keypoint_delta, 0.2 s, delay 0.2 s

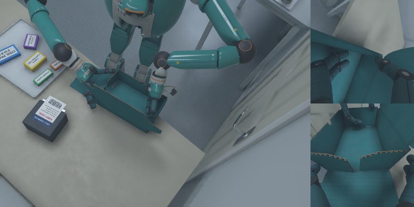R -29 1083 559, 77 50 -40, -46 -1 -89, 126, tips 0 -95 131, 12 95 133, -12 94 134. L 157 1050 445, -8 77 -64, -7 -64 -76, 56, tips 0 36 145, 12 -37 147, -12 -37 146. Base. Camera 1963, 15 89 42, 99 -17 0

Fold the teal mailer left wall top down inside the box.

R506500501498500491496501502t500500500i500500500m500500500 L502507498501514513500497500t500500500i500500500m500500500 B500500500
